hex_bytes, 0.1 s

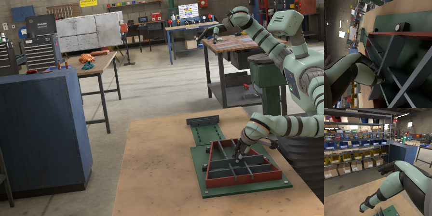R 187 215 1967, -57 67 -48, -71 -10 69, 81, tips 13 -10 103, 18 89 104, 3 90 105. L 201 595 1400, -46 89 3, 0 4 -100, 1, tips 13 -33 104, 18 -47 105, 4 -47 105. Base. Camera 646, -3 25 97, 99 13 0

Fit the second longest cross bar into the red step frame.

8008008008008008000008008008008008008008008008008057E4809800800800FFF800800800800800800800800800800800800
